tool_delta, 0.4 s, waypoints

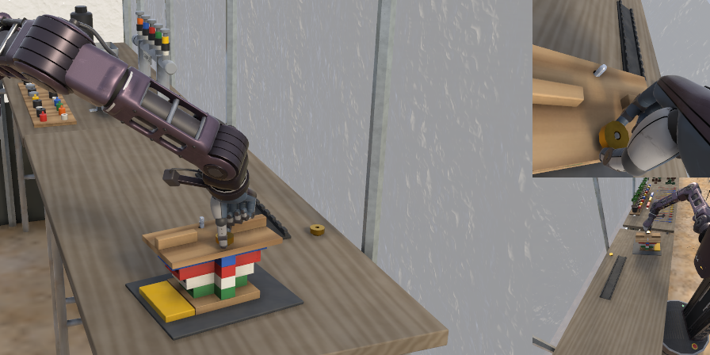R -54 549 1187, 0 100 0, 13 0 99, 14, tips 12 21 104, 13 58 105, 5 37 62, -8 34 55, -18 32 50. Base. Camera 676, 1 35 94, 100 -2 0

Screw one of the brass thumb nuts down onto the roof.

R501499499500500606486t505540479i507462478m500500495r500500497l501501496
